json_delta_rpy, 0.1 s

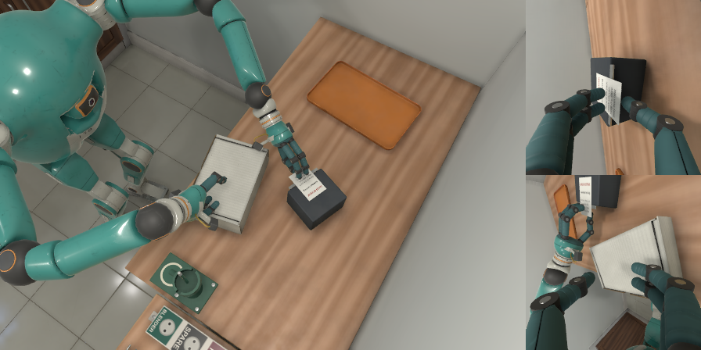R 615 -103 974, 14 69 -71, -18 -69 -70, 50, tips 0 -34 146, 12 32 147, -12 33 147. L 770 71 881, 73 -50 -47, -40 25 -88, 22, tips 0 20 146, 12 -19 147, -12 -19 147. Base. Camera 889 -422 1904, -18 39 -90, 92 40 -1

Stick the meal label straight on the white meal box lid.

{"left": {"position": {"x": 0.0, "y": 0.1, "z": 0.9}, "grip": 0.09}}
